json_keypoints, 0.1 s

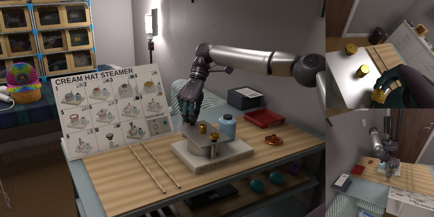R 607 112 129, 1 0 -100, -41 91 -1, 21, tips 16 29 124, 24 64 125, 6 66 125, -10 42 56, -22 42 51. Base. Camera -161 690 586, 79 -47 -40, -52 -86 -2
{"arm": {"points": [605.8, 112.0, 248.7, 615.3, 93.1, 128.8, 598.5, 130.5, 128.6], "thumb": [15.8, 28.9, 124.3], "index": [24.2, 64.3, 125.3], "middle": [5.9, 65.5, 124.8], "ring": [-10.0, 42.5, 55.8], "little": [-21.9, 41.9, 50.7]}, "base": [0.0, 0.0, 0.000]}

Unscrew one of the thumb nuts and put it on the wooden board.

{"arm": {"points": [608.0, 111.5, 248.8, 613.3, 99.4, 128.8, 601.7, 122.9, 128.8], "thumb": [16.0, 45.4, 118.8], "index": [22.7, 56.6, 123.4], "middle": [5.7, 57.6, 121.8], "ring": [-10.3, 42.3, 56.0], "little": [-21.3, 41.5, 51.0]}, "base": [-0.1, 0.0, 0.000]}
